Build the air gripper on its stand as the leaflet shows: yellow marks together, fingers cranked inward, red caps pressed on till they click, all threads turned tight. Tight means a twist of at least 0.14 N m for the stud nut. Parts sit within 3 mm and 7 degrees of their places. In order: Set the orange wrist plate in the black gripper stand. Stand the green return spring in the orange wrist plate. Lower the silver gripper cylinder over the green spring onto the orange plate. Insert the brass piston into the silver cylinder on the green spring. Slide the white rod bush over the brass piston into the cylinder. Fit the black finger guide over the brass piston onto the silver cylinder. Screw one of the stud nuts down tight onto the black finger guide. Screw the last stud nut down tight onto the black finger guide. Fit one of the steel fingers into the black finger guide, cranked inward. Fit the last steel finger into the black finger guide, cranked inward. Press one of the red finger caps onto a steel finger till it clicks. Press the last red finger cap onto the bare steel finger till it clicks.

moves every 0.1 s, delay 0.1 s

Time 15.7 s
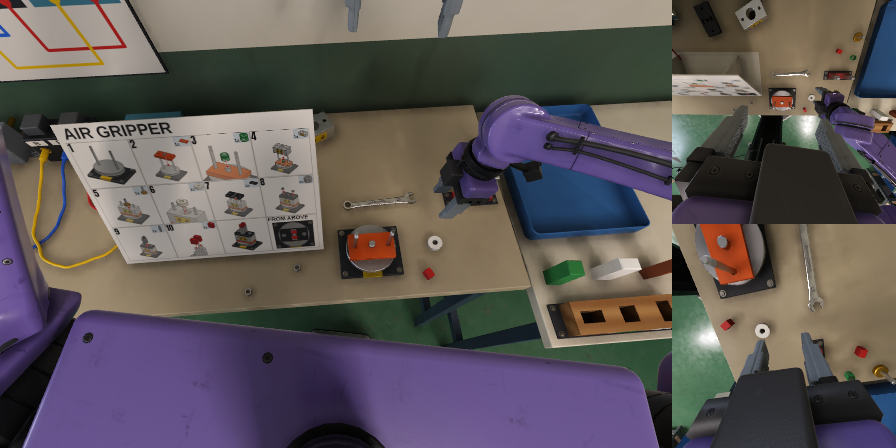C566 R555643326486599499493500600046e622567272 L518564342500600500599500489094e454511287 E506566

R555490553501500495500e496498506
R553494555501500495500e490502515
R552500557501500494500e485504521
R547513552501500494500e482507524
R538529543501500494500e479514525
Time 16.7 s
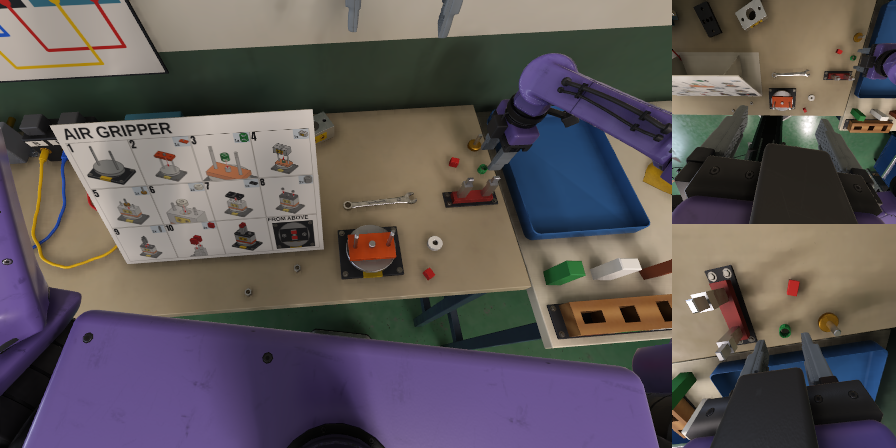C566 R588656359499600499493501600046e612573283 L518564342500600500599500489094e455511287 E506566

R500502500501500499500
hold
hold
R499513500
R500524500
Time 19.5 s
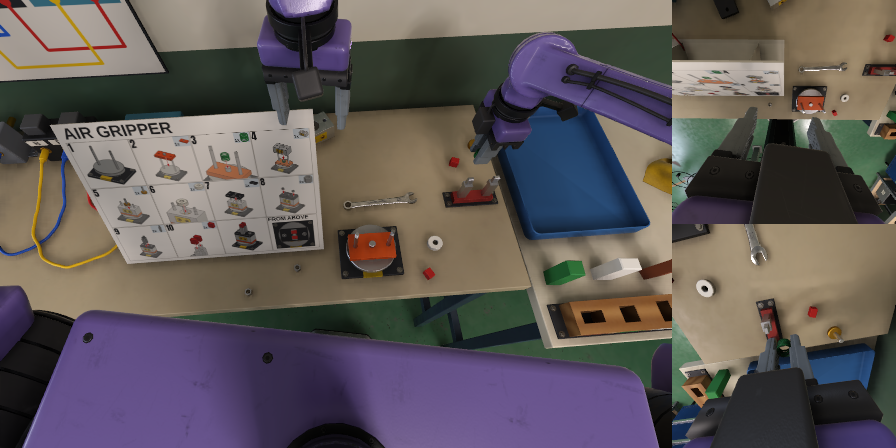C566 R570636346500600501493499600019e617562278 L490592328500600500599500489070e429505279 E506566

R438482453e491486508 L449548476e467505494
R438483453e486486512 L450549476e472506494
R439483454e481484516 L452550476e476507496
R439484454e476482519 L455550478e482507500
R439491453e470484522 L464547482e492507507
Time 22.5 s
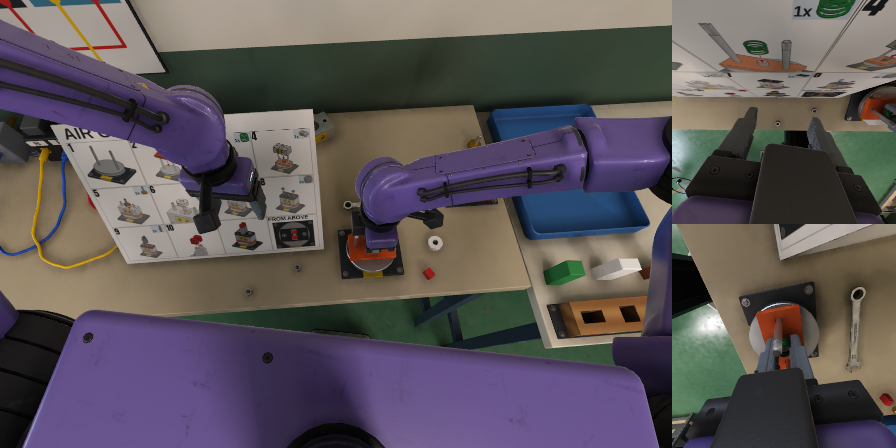C566 R518656307500600500493500600019e594566297 L457629313500600500599500489070e414510280 E506566

hold
hold
hold
R500501499500500500516 L500486500
R500499499 L500472500
R500487499 L500457500
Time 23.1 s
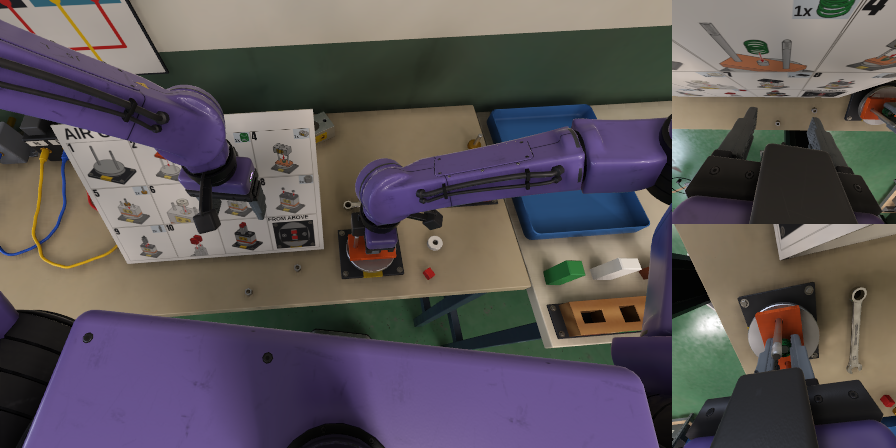C566 R518656307500600500493500600034e594567297 L457628313500600500599500489070e413509280 E506566

R500472499500500500535e505486497 L500450499e478495466
R500457500e507478495 L500453499e475501472
R500450500e507473493 L500461499e470510483
R500453500e505473493 L500476500e477511494
R500462500e504478494 Le487508499
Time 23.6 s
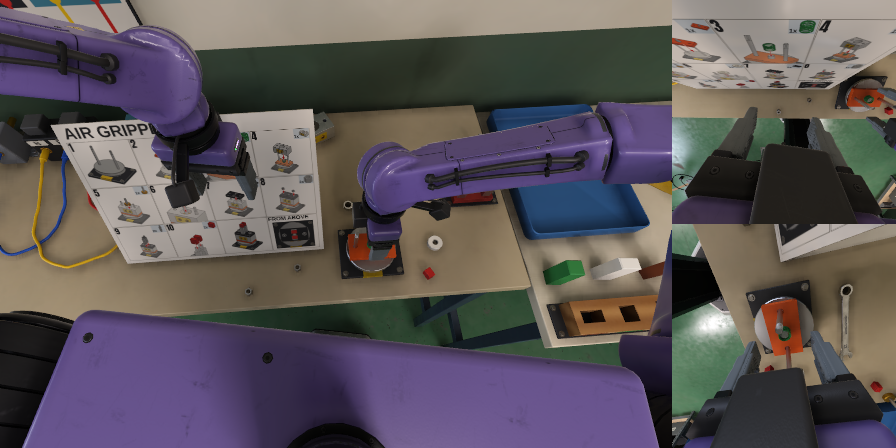C566 R518644307500600501493499600070e596560296 L457609313500600501599500489070e403508268 E506566

R500477500
R500489500
hold
hold
R500500500
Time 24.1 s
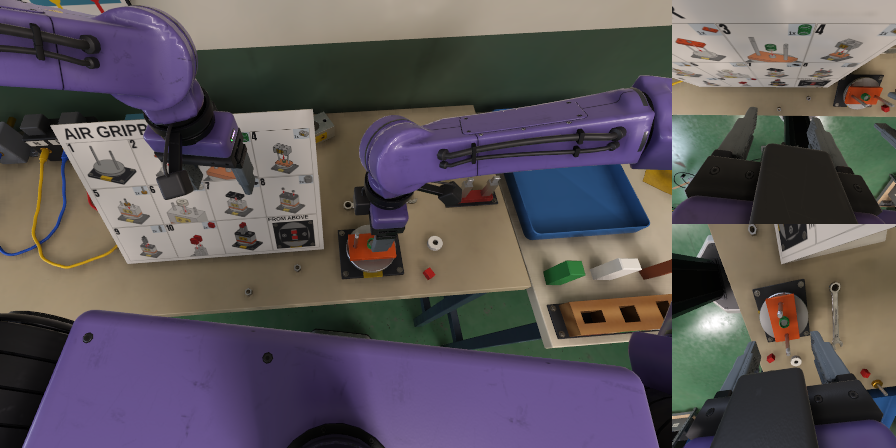C566 R518634307500600500493500600070e597554294 L457606313500600500599500489070e400510267 E506566

hold
B501500495
B502500481
R501500500 L501500501 B504500462
B505500450
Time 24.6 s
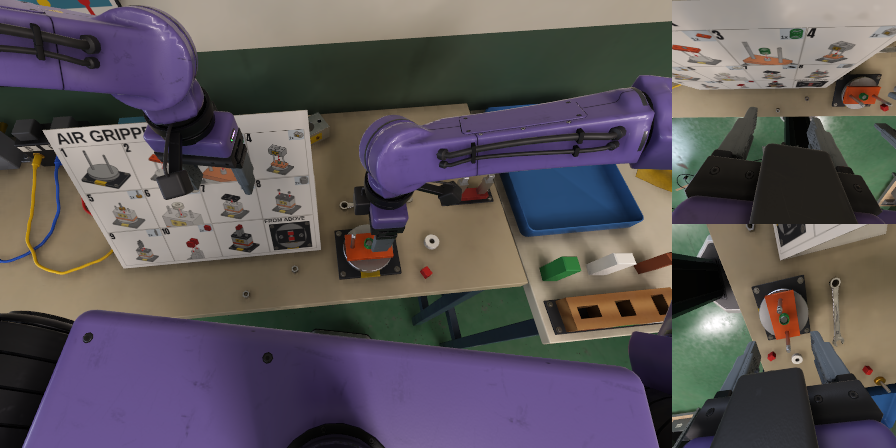C566 R518634307500600500493500600070e597554295 L458606313500600500599500489070e400510266 E506566

R503500501 B505500449
B504500459
B502500478
hold
hold
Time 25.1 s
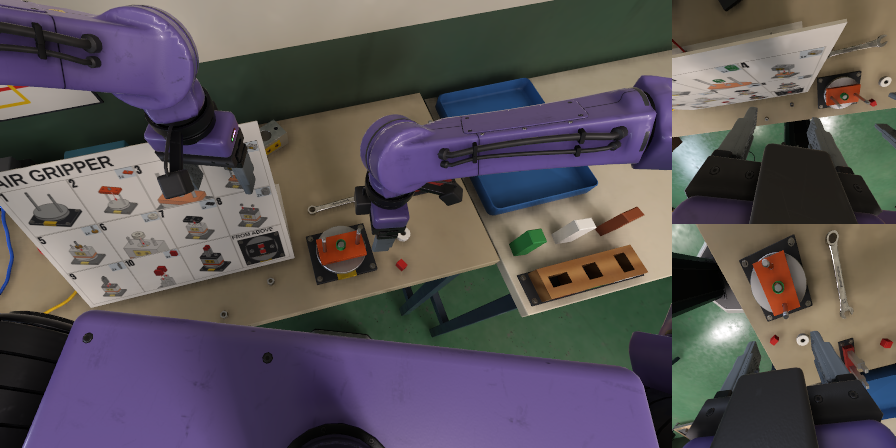C566 R518634307499600500493500600070e596554293 L457606313500600500599500489070e400510267 E506566

R498500499 L498500499
hold
hold
hold
hold
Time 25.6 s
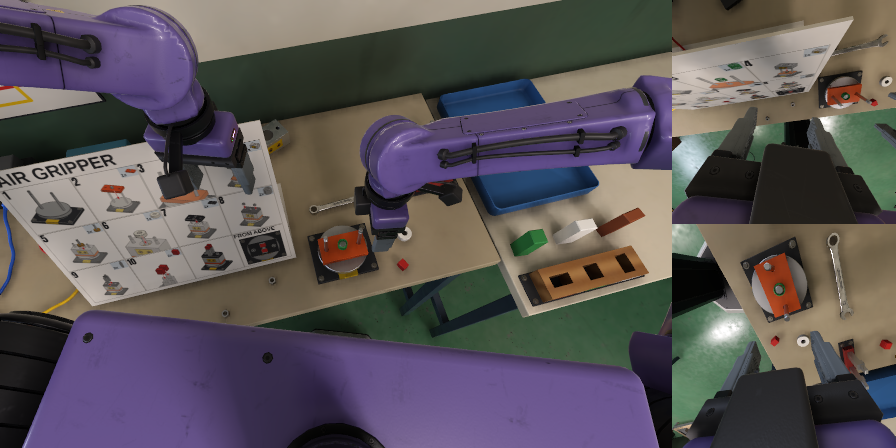C566 R518634307500600500493500600070e597554293 L457606313500600500599500489070e400510267 E506566

hold
R509503519502492499470 L500483500500500500512e483511498
R520506539503484499500 L501466503500502500500e473521500
R530510559504476498500 L507456519500509500500e475526514
R535511568505471497500 L511461537500517500500e490524532
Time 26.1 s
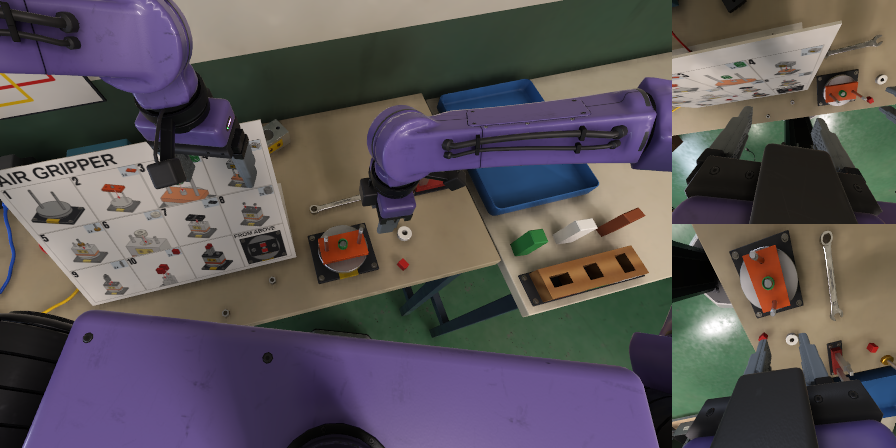C566 R522635315500600502482498598040e599556293 L458599314500600500599500488082e396513267 E506566

R538512573506469496500 L517477555500522500500e510517546
R539513575506469496500 L520496566499523500500e524513552
R539513575506469496500 L522516568500522500500e534512553
R539512575506469495500 L521530566500522500500e536516551
R538511574506469494500 L520541561501521499500e534523549
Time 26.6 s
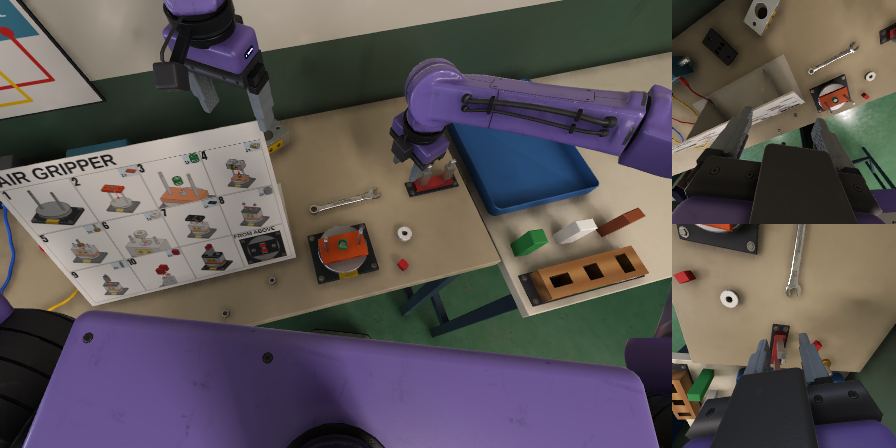C566 R538641346503599510440494580040e602565292 L465594338500600499591500458082e400521284 E506566

R537511574506470494500 L518549557501520499500e532530546
R537514574505472494500 L516555552501519499500e529536543
R536517572505473494500 L514559549501518499500e528541539
R530522560505473493500 L510562546501518499500e526544535
R522524545505474493500 L504563543502517500500e522546529
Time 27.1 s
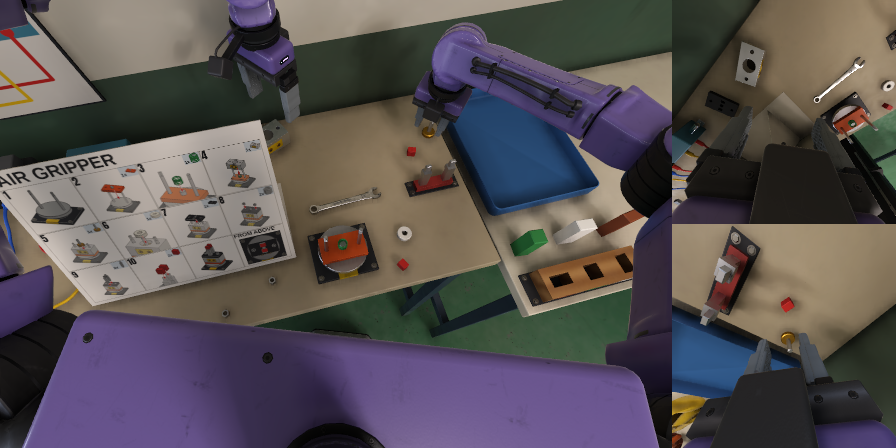C566 R554647377505598518412496547040e595574296 L472616361500600498575499434082e414533304 E506566

R512518526504481495500 L492560535502513500500
R504509512503490497500 L479557527
L469554521
L465552518
R499499500501500500500 L468548516e494532504
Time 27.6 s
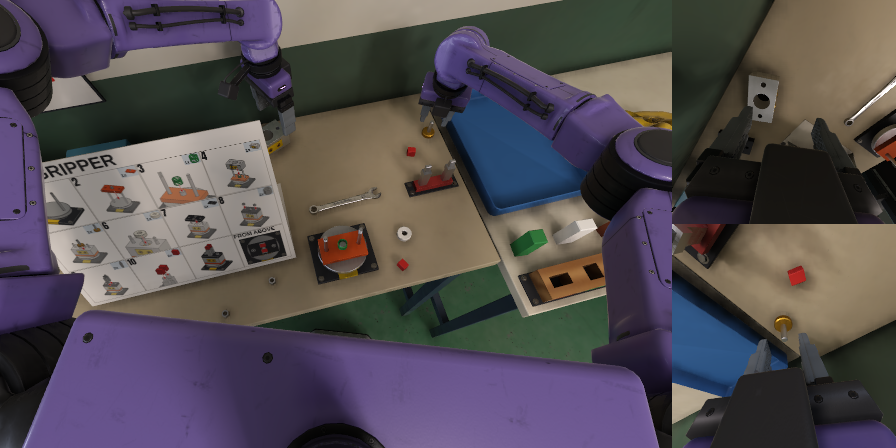C566 R559653386507597522404500528040e587579299 L466641375500600499565500424082e420551313 E506566

L473541513
L483527508
hold
hold
hold
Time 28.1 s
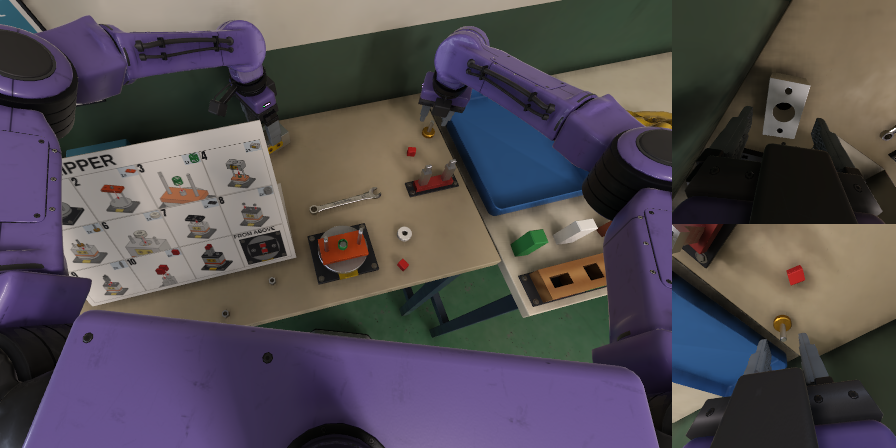C566 R559653386507597523404500528040e588579299 L458654379500600500565500424082e419561314 E506566

R500500500
L500501500
L500507501
L501517501
L502523501
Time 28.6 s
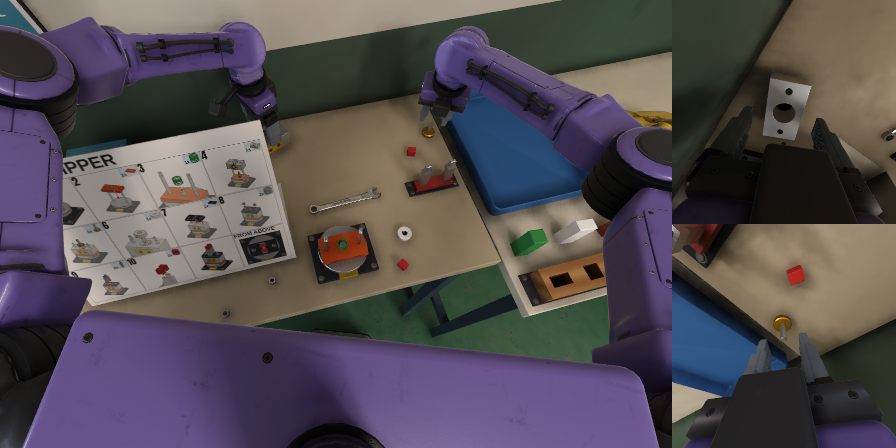C566 R558653386507597523404500528040e588579299 L458655379500600500565500424082e419561315 E506566

L502525501
L502519501
hold
hold
hold
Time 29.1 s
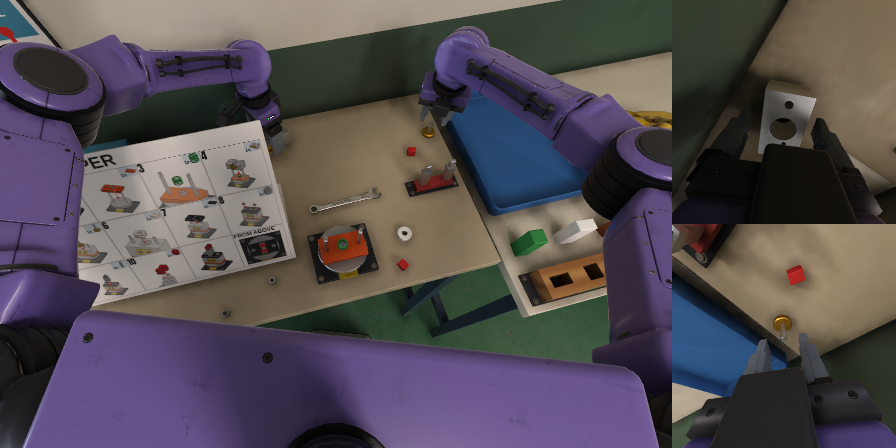C566 R558653386507597523404500528040e588579299 L458663379500600500565500424082e422567316 E506566

L500500500500500499460
L500500500500500499460
L500500500500500500460
L499500500500501500490
L499500500500501500490
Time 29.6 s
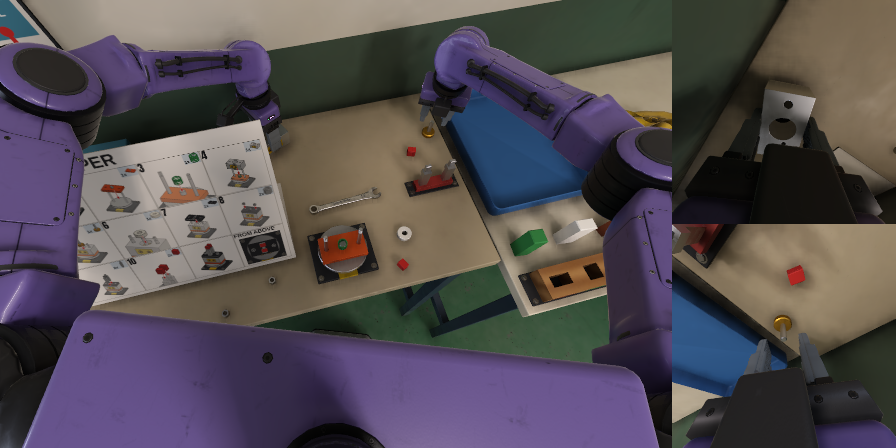C566 R558653386507597523404500528040e587579299 L458663379500600500565500424055e422567316 E506566

L499500500500500500490
hold
L500500500
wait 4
L516493493
L533487485e508488502
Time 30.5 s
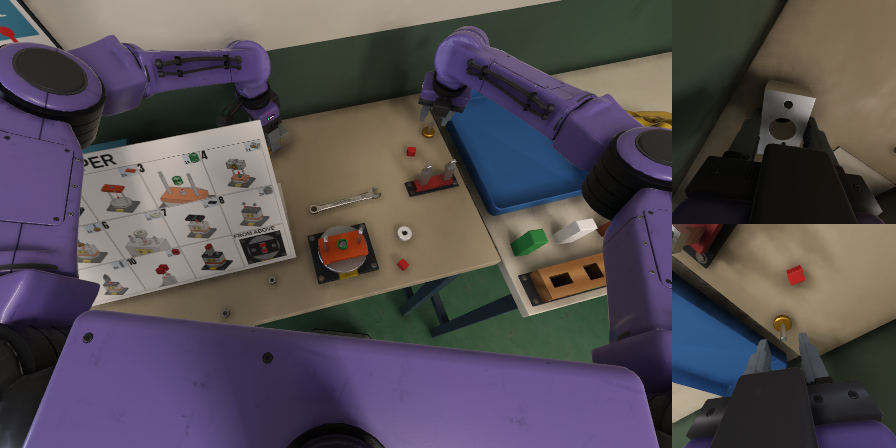C566 R558653386507597523404500528040e588579299 L458663379500600500565500424055e422567316 E506566

L552481476e514482502
L562478471e521481503
L568479467e528481503
L570480467e533482502
L569482467e537487502
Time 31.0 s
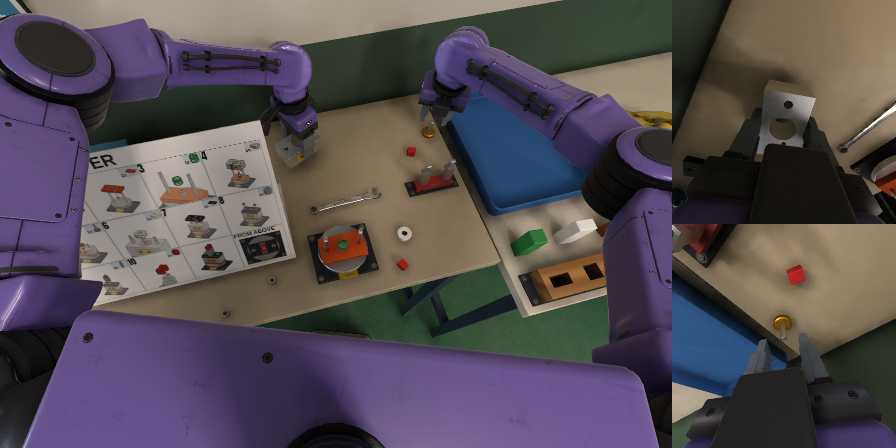C566 R558653386507597523404500528040e587579299 L481656368500600500565500424055e428560317 E506566

L567481466499501500500
L559478459499503500500
L548473451500507500500
L527469441500511500500
L507466434500514499500e486461489
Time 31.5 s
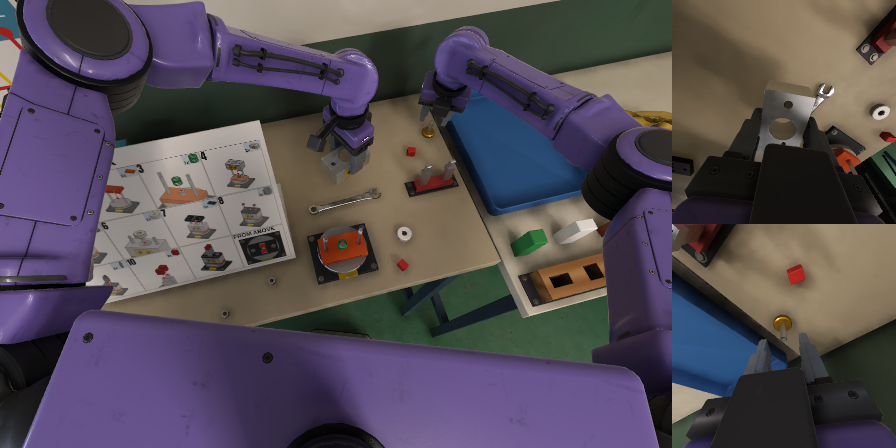C566 R558653386507597523404500528040e587579298 L507647351500600500561500421055e442552316 E506566

L494465431500516500500e476461487
L489464430499517500500e475464485
L489465429499518500500e478465483
L490468431499518500500e481469482
L492483441499517500500e488480488
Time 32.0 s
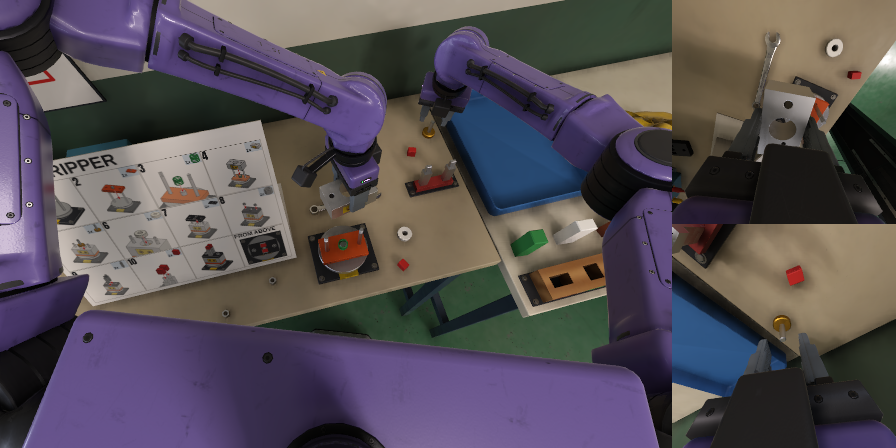C566 R559653386507597523404500528040e588579299 L505631318501600500538500408055e434533308 E506566

L493497455499516501500e495492495
L495505474499511501500
L498504489500506500500
hold
L500499499
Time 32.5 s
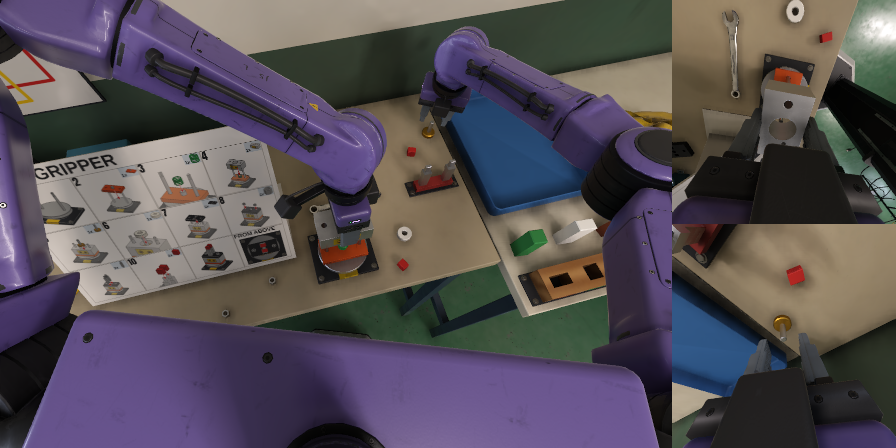C566 R558653386507597523404500528040e588579299 L503632307500600500524500403055e433531307 E506566

hold
hold
hold
L500499500
L501501500
L501503500
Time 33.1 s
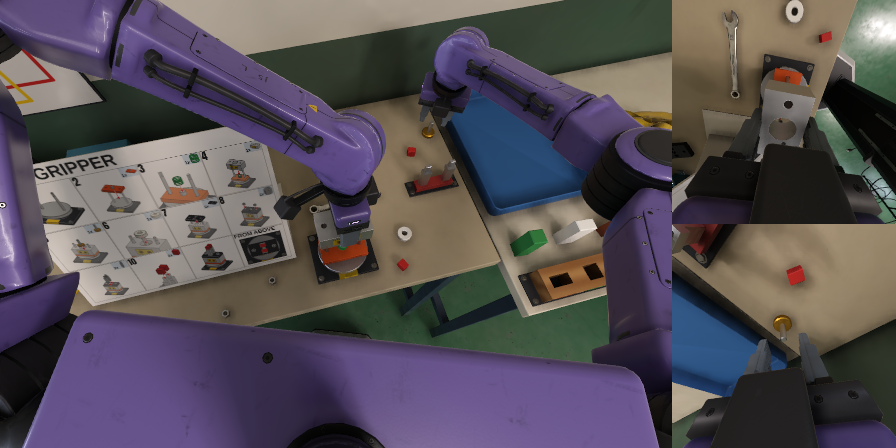C566 R558653386507597523404500528040e588579299 L503632307500600500524500403055e433531307 E506566

L501505500
L500505500
L500505500
L500504500
L500504499
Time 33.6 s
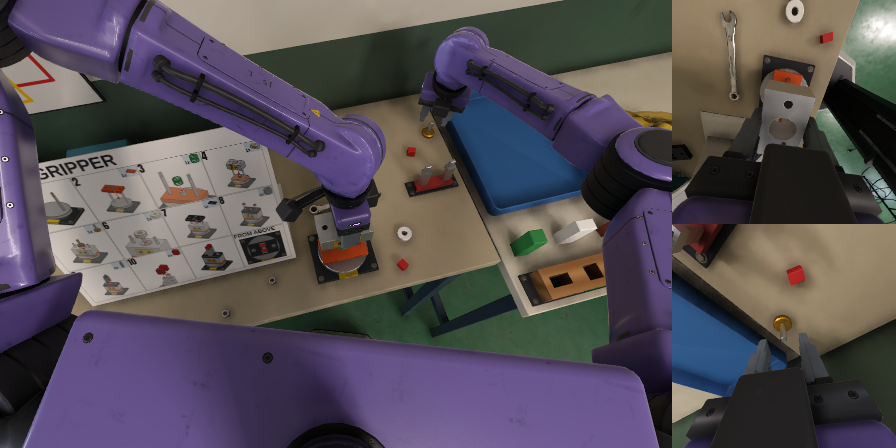C566 R558653386507597523404500528040e587579299 L503634307500600500524500403055e434532308 E506566

L500504499
L500504499
L500503500
hold
hold
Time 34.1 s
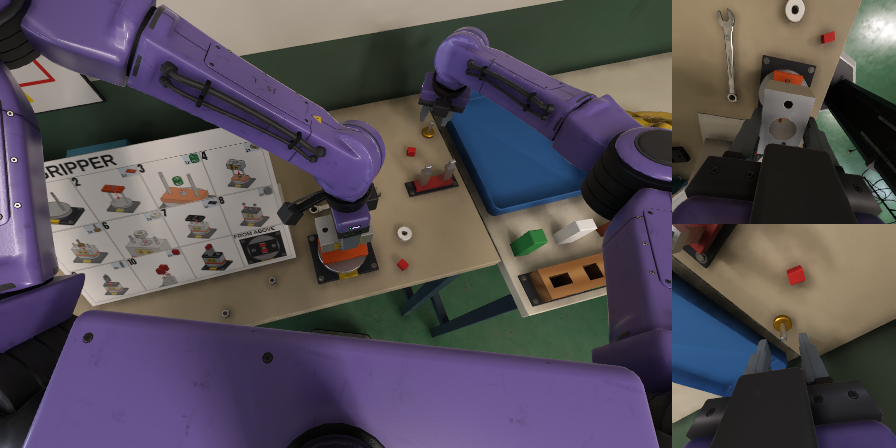C566 R558653386507597523404500528040e587579299 L504636307500600500524500403055e435533308 E506566

hold
L500511499
L500523499e508514507
L500532499
L500533500
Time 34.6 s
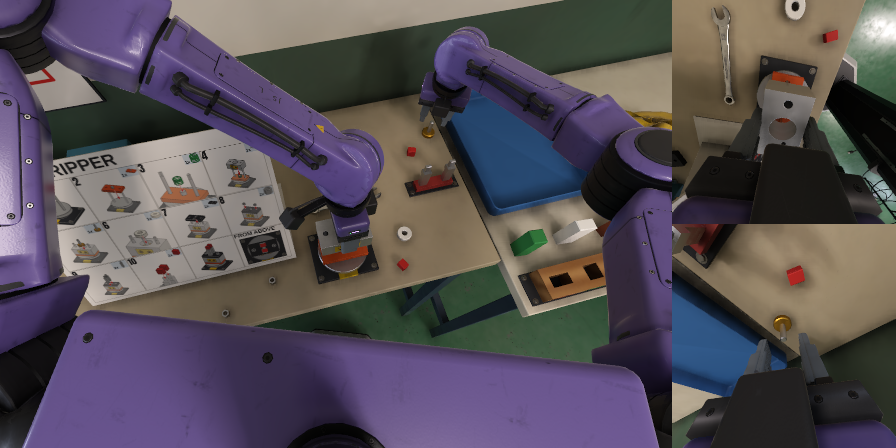C566 R558653386507597523404500528040e588579299 L504641307500600500524500403055e436534310 E506566

L500527500
L499520499
L499510499
hold
hold
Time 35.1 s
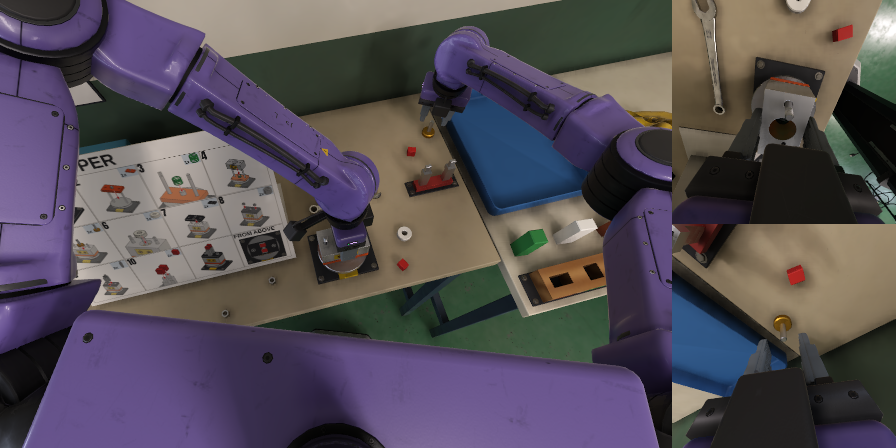C566 R558653386507597523404500528040e587579299 L503651307500600500524500403055e441541312 E506566

L500499500
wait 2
R501509502 L500500500500500500518
R502518505
R503523506
R502520506
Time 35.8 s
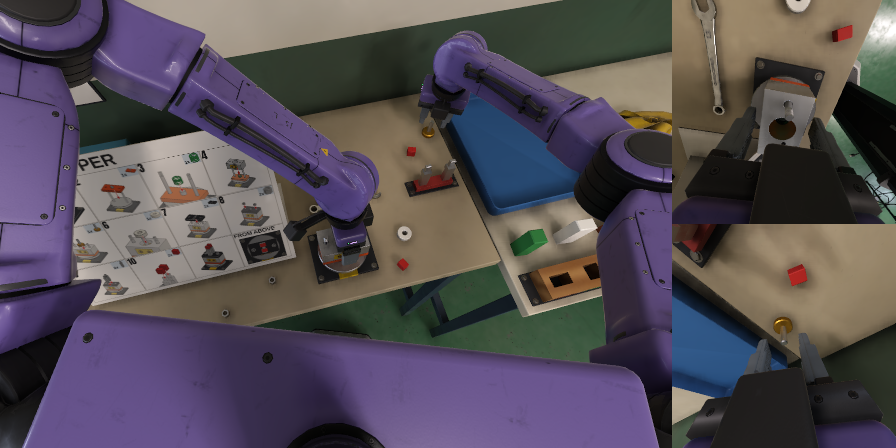C566 R559656387507597523404500528040e586581299 L504651307500600500524500403073e441541313 E506566

R502512503
hold
hold
R500500500500500500460
hold
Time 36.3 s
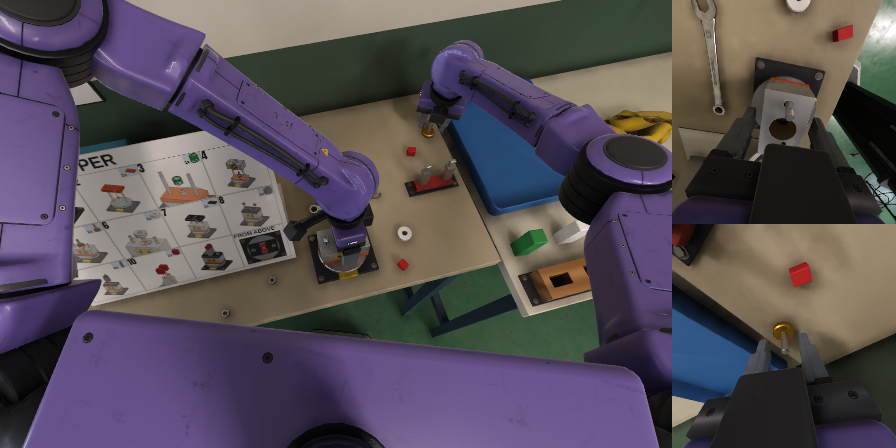C566 R559660388507597523404500528040e583583300 L503651307500600500524500403073e441541312 E506566

hold
hold
hold
hold
L500481501500491500500e494488495
L499462503500480500500e490475488
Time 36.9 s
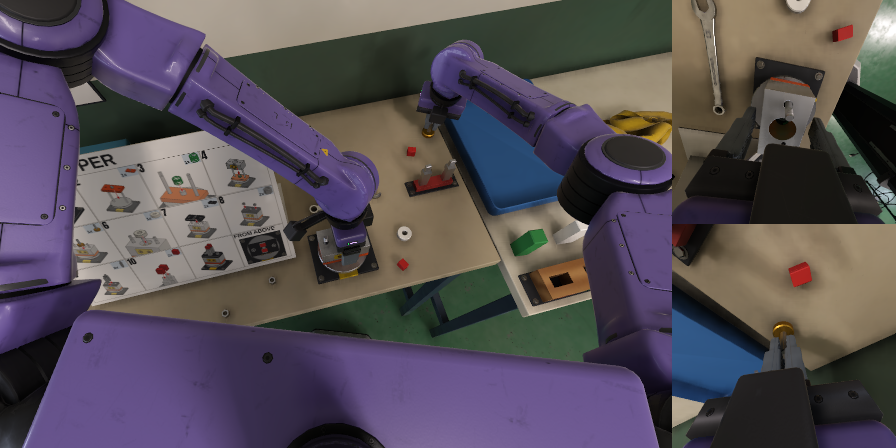C566 R559661388507597523404500528009e582583300 L503650307500600500526500404073e440540312 E506566

L498450512500464500500e486465482
R499497498501501500500 L495453522500451501500e488465480
R494484489500506501500 L493470537499443501500e494477486
R487470478499513501500 L491491551499440500500e501490494
R477462463498517501500 L488511561500442500500e507504503
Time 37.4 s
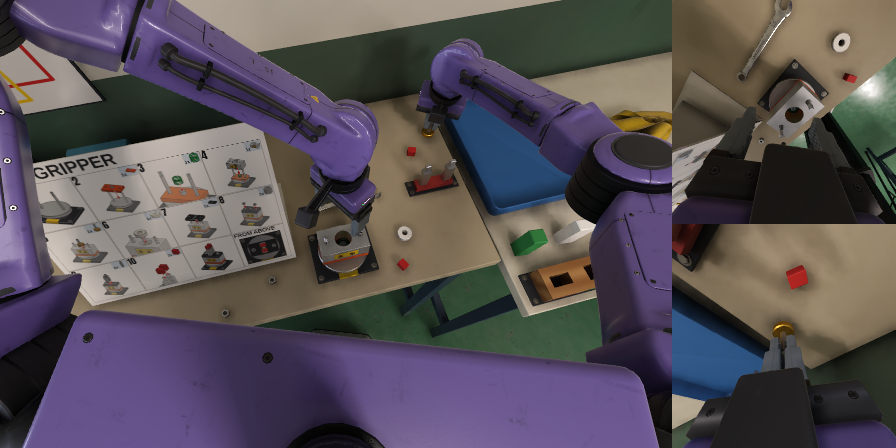C566 R558658387507597523405500531009e584582300 L502634316500600500576500436073e436529306 E506566

R468461451498518501500 L486522567500444500506e511514509
R461464442498518501500e521473493 L485527569500447500500e514522513
R458467438498518501500e513474495 L485529570501449500500e515528515
R457470437497518500500e505473498 L483529569501450501500e514532515
R458471437498519500500e499471500 L478528566501452501500
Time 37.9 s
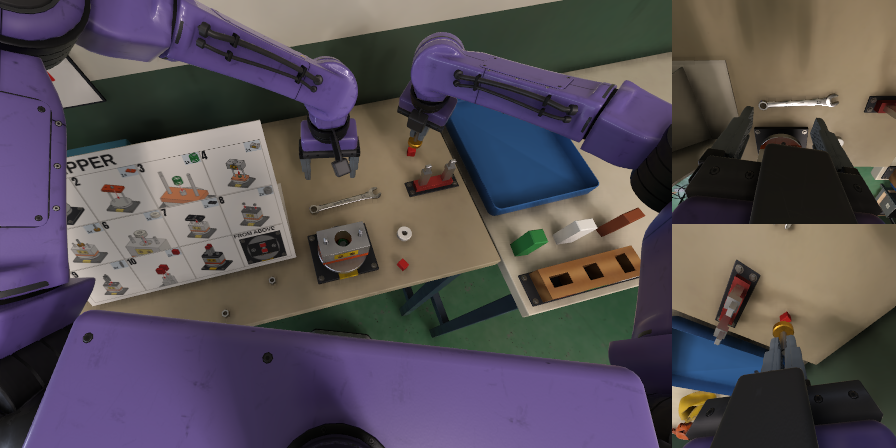C566 R544642365511597520417498555009e595571296 L496644345500600499599500512079e440535310 E506566

R458470437498520500500e493470502 L465523552501464500500
R457470437498520500500e485467504 L452517536502477500500
R456469437498520499500e479465505 L441511519502489500500
R456470436499520499500e473464505 L436507508
R456470436499520499500e470461503 L434505503
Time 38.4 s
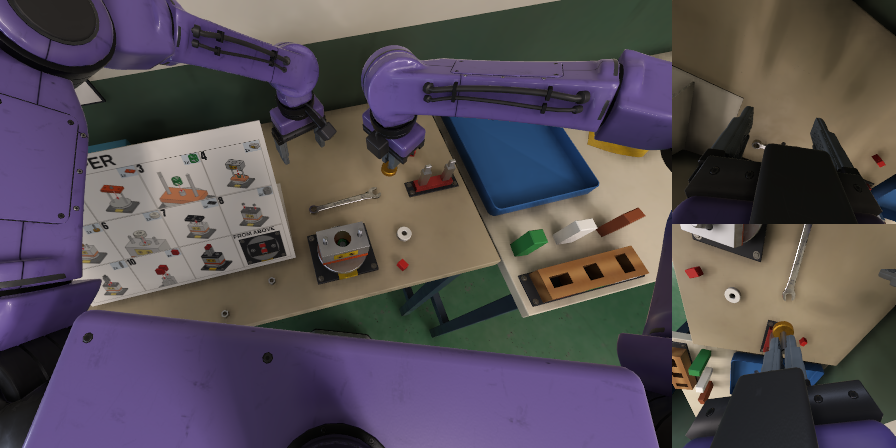C566 R525630338516598514436499577009e592557297 L478652362500600500585501553079e437544314 E506566

R457472436499520499500e464461502 L434504502500500500500
R457480436500522499500e458464501 L435504503
R459493439500523498500e453471501 L434504502
R469513454500522498500e458487504 L434504502
R481530471500518498500e468504507 L434504502
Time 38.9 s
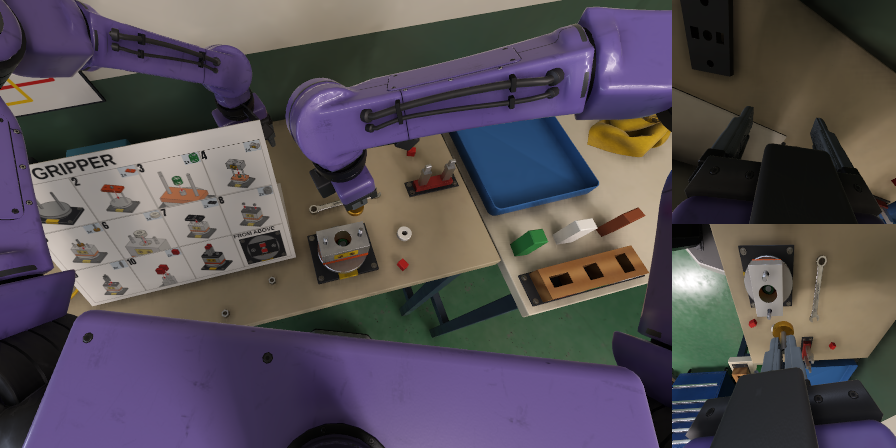C566 R507621312521597509463499593009e576542298 L450654364500600500585500553079e419543311 E506566

R492540487500512499500e480516509 L434505503
R498539495 L437505503
R500526499 L444506502
R500513499 L454506501
R500503499 L471505500
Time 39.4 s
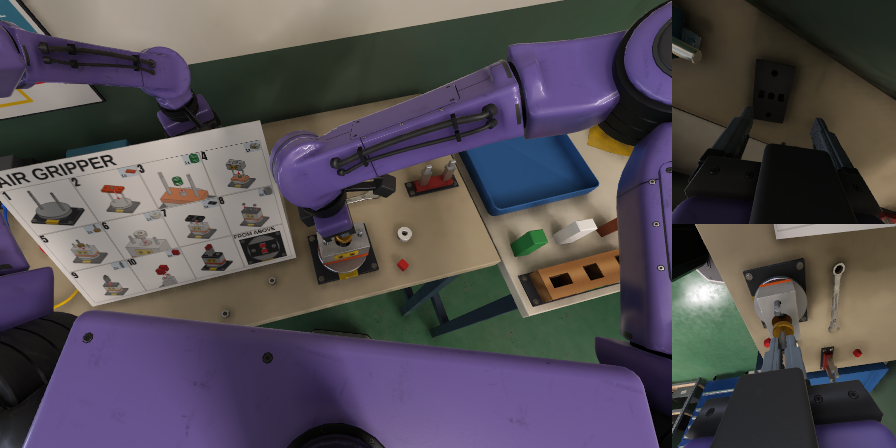C566 R504636307524597506476500597009e567546301 L423656365500600500585500553079e404546305 E506566

hold
hold
hold
hold
hold
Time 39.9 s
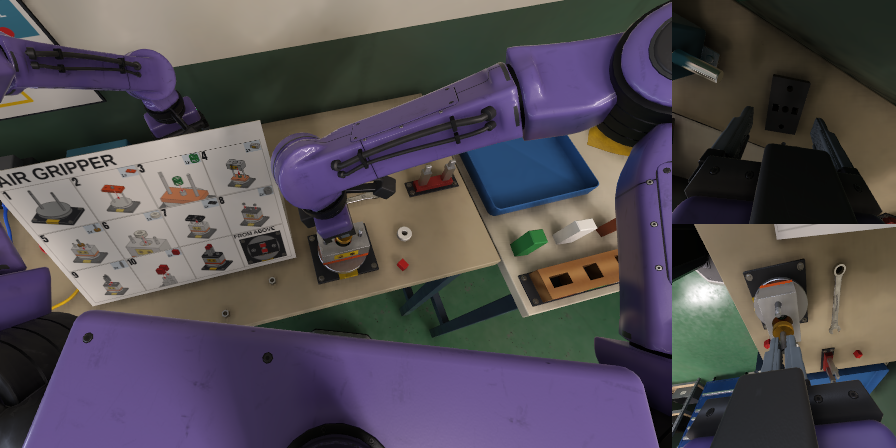C566 R504636307524597506476500597009e567546301 L418657365500600500585500553079e401548304 E506566

R499501499
R499503500
R500505500
R500506500 L500500500
R500507500
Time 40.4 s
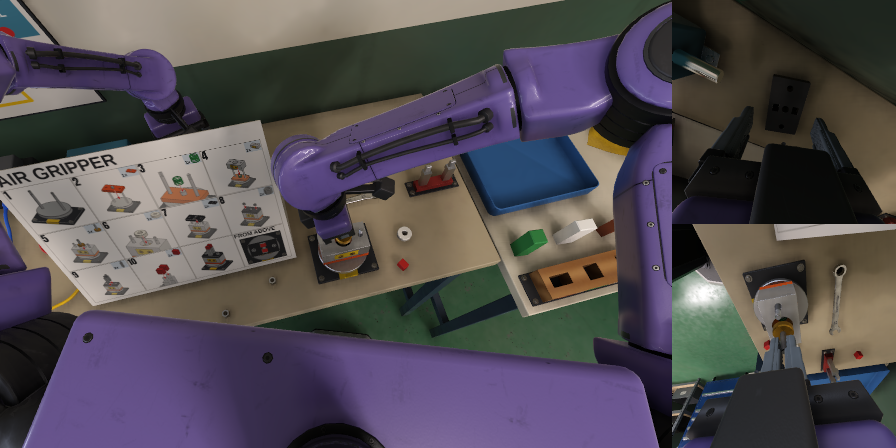C566 R504637307524597506476500597009e566547301 L418657365500600500585500553079e401548304 E506566

R500507499
R500507499
R500506500
R500506500
R500506500
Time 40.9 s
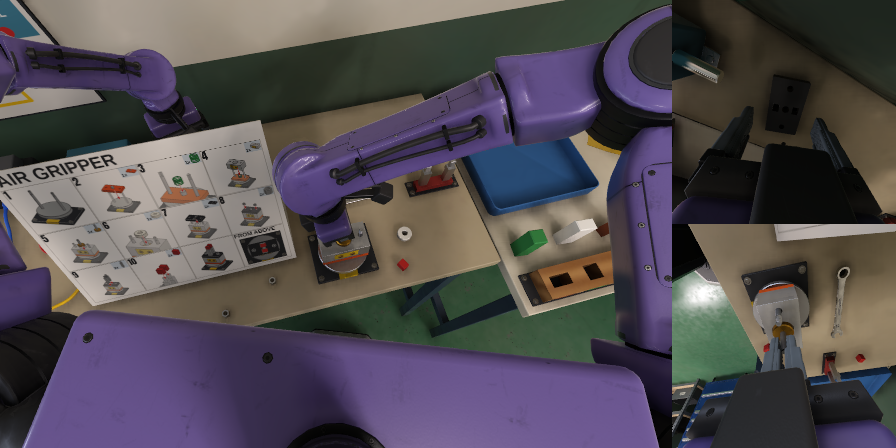C566 R504640307524597506476500597009e566549302 L418657365500600500585500553079e401548304 E506566

R500507500
R500507500
R500506500
R500506500
R500506500
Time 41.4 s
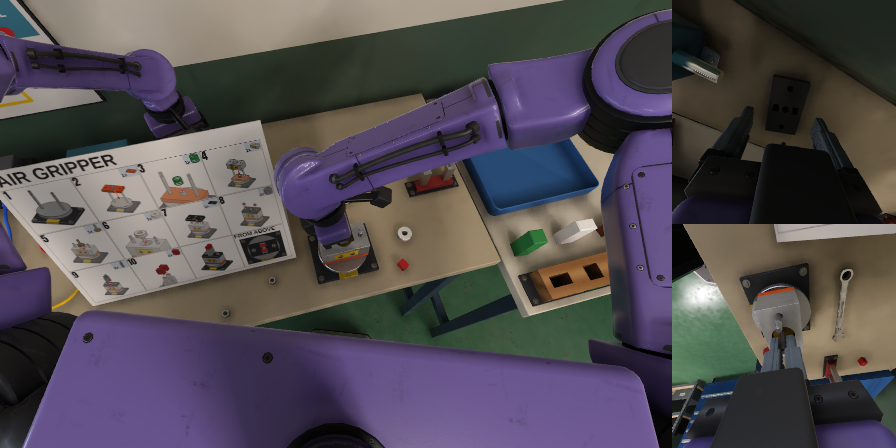C566 R504643307524597506476500597009e565550302 L418657365500600500585500553079e401548304 E506566

R500506499e501508502
Re501505501
hold
hold
hold
